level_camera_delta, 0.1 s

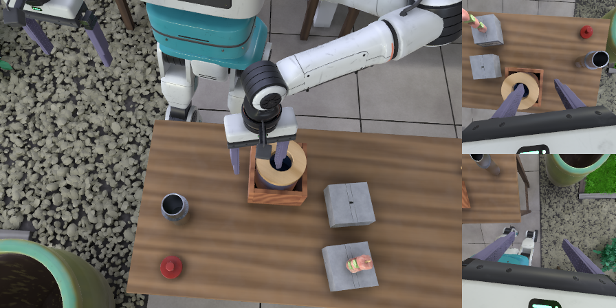R -334 634 492, 0 100 0, -97 0 23, 128. L 58 737 273, 3 99 -15, -99 0 -14, 82. Base. Camera 1770, 0 93 37, 100 0 0

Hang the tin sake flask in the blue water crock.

R500500500500500500500 L453498482500511500497 B500500500
